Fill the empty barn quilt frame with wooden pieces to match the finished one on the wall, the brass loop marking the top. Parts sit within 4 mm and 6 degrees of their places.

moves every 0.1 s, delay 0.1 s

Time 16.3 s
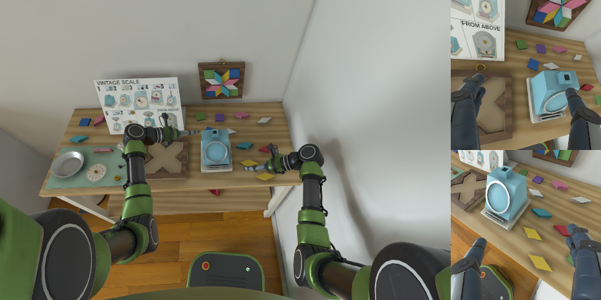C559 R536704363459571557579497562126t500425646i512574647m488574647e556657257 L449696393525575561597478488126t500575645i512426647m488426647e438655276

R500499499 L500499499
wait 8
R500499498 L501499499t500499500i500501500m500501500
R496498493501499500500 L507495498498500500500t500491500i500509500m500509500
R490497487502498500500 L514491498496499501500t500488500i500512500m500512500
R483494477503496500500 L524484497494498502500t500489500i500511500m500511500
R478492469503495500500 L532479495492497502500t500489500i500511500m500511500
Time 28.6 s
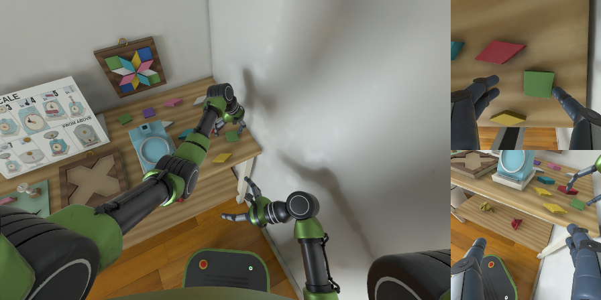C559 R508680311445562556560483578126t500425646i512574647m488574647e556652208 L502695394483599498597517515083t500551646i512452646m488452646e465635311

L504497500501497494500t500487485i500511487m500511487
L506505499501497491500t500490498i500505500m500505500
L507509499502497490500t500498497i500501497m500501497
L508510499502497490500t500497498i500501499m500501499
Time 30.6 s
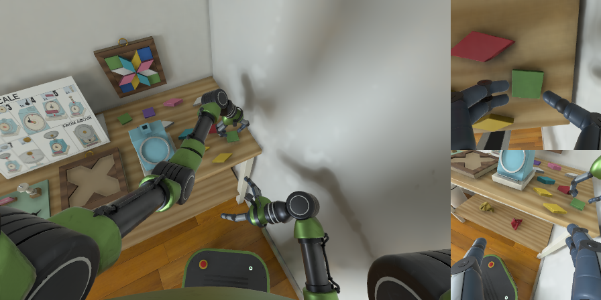C559 R508680311445562556560483578126t500425646i512574647m488574647e556652208 L506700394500600500598500521048t500533630i512468631m488468631e462638308

L499514499
L499510499
hold
L500503499
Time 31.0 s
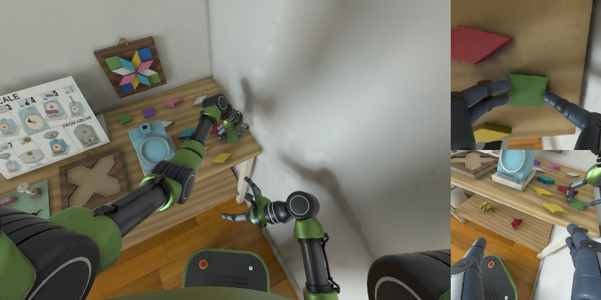C559 R508680311445562556560483578126t500425646i512574647m488574647e556652208 L506706394500600500598500522048t500533630i512468631m488468631e462637309

hold
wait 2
L499500499i500504500m500504500
Li500505500m500505500
Lt500499500i500499500m500499500
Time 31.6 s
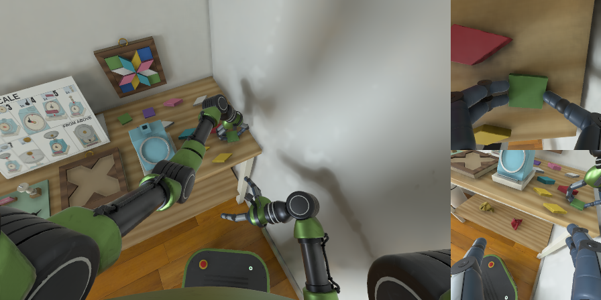C559 R508680311445562556560483578126t500425646i512574647m488574647e556652208 L506706394500600500598500522048t500534629i512469631m488469631e462637309

Lt500495498i500501499m500501499
hold
L500499499t500494499i500503499m500503499
L500497499t500496500
L500496499
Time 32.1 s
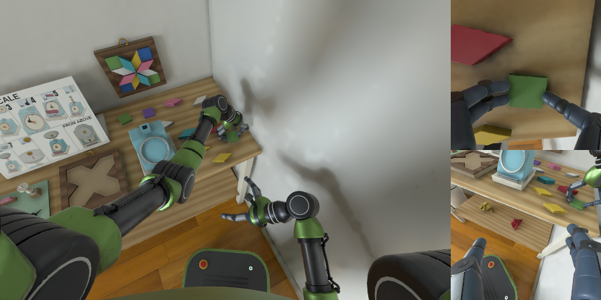C559 R508680311445562556560483578126t500425646i512574647m488574647e556652208 L506706394500600500598500522046t500532628i512469631m488469631e462637309

L499496499t500497500
L499495499t500497500i500503500m500503500
L500494499t500497499i500503499m500503499
L500495499t500496498i500504499m500504499
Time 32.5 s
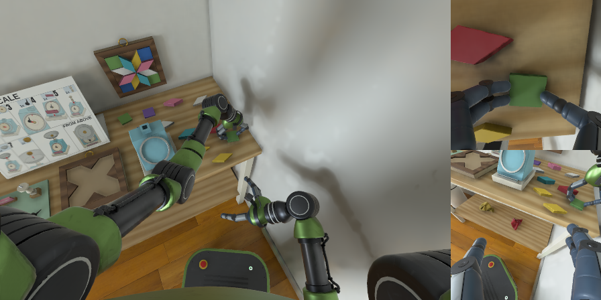C559 R508680311445562556560483578126t500425646i512574647m488574647e556652208 L506705394500600500598500522042t500529629i512470630m488470630e462638309

Lt500495498
Lt500494498i500505499m500505499
hold
Lt500493498
Lt500492497i500506498m500506498
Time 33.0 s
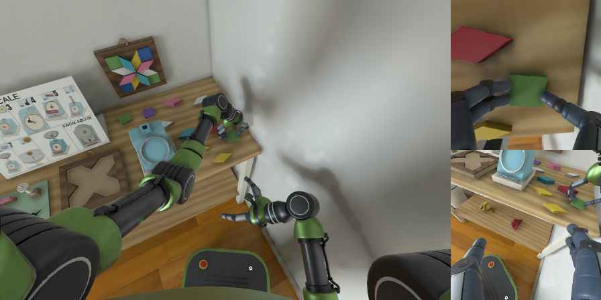C559 R508680311445562556560483578126t500425646i512574647m488574647e556652208 L506704394500600500598500522041t500529629i512471631m488471631e462638308

L499498499
L498492498501500499500
L495486496502499499500t500490496i500508497m500508497
L490481493505496498500
L484479489509493497500
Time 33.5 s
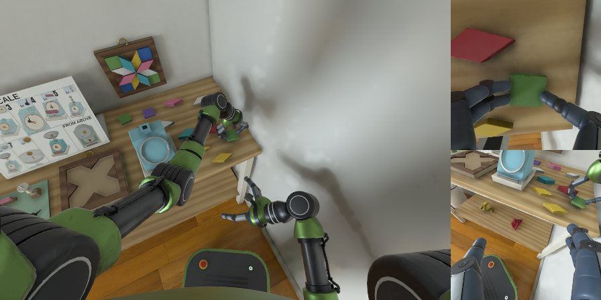C559 R508680311445562556560483578126t500425646i512574647m488574647e556652208 L506702393501600501597499522041t500529629i512471631m488471631e461639307

L476477485513490495500
L469475481516488493500
L462473477517486491500
L457472475517485490500
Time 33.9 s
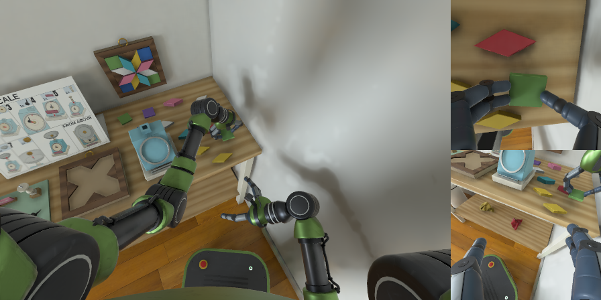C559 R508680311445562556560483578126t500425646i512574647m488574647e556652208 L499695390505599515594490532041t500529629i512471631m488471631e456647295

L452471473516484490500
L449469473514482490500
L448467472512480492500
L447465472510478493500
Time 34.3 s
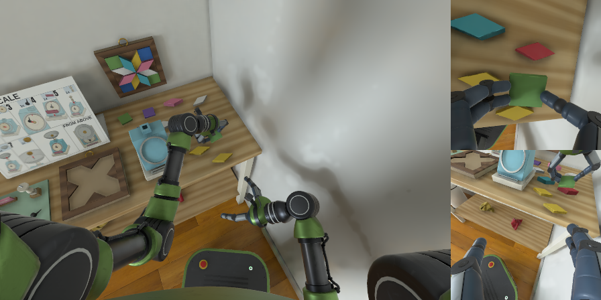C559 R508680311445562556560483578126t500425646i512574647m488574647e556652208 L484686383512594533586474545041t500529629i512471631m488471631e448656276

L448465469507477495500
L448465466503476495500
L448469461501475495500
L448473458499475494500
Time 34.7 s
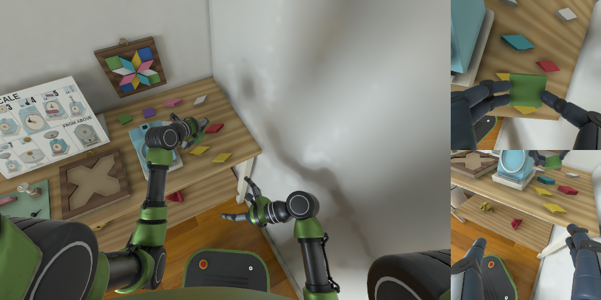C559 R508680311445562556560483578126t500425646i512574647m488574647e556652208 L468675374509590542570465562041t500529629i512471631m488471631e444658259

L449481456499475494500
L450488457499475494500
L452495460498475496500
L453500464497474498500
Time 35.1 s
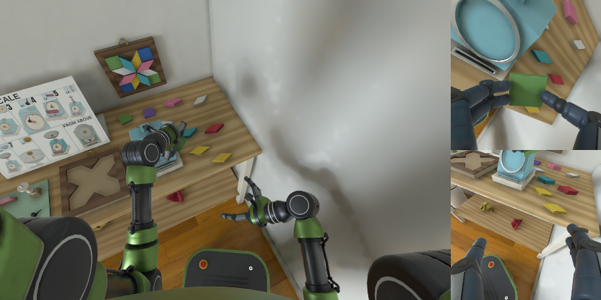C559 R508680311445562556560483578126t500425646i512574647m488574647e556652208 L452669361504590543549461578041t500529629i512471631m488471631e444658245

L454502469495475499500
L453503472492475500500
L451503473489477500500
L450503473487478500500
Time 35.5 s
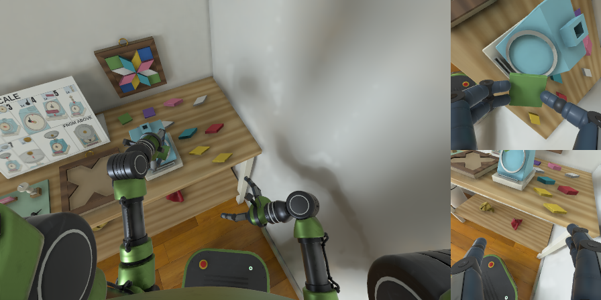C559 R508680311445562556560483578126t500425646i512574647m488574647e556652209 L437669351495593537526465590041t500529629i512471631m488471631e446657236

L447503473485479500500
L445505474484479500500
L443510475484479499500
L443517477486478499500
